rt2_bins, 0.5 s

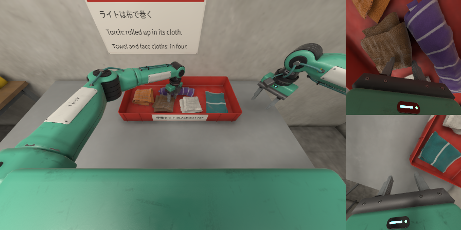R 485 -416 219, -1 0 -100, 82 57 0, 60. L 672 5 40, -13 14 -98, 70 -69 -19, 48. Base. Head 0 55. Camera 128 -3 627, 57 0 -82, 0 -100 0

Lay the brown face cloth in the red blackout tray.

0 128 128 128 128 128 128 115 128 128 130 126 126 128 143 128 128 128 128 128
